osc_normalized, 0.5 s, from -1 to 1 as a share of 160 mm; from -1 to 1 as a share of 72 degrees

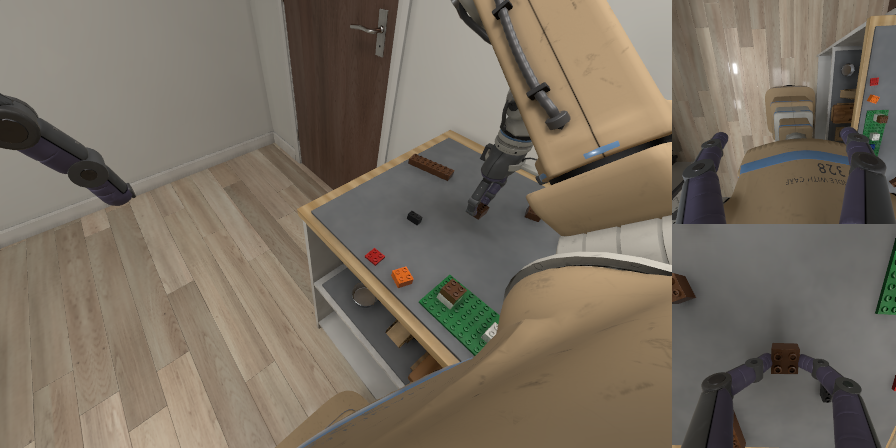R 240 -571 83, -1 0 -100, -1 100 0, 24, tips 0 -20 145, 0 21 146. L 281 48 399, 0 1 -100, 0 -100 -1, 126, tips 0 75 146, 0 -74 147. Base. Head -38 48. Camera 91 -56 510, 52 -41 -75, -62 -79 0

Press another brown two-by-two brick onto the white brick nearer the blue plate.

[-0.007, 0.010, 0.011, -0.003, -0.005, 0.000, 0.85, 0.000, 0.000, 0.000, 0.000, -0.003, -0.008, -0.011, 0.015, 0.002, 0.000, 0.000, 0.000, -1.00, 0.000, 0.000, 0.000, 0.000, 0.000, 0.000, -0.464, 0.503, -0.002, 0.000, 0.000]
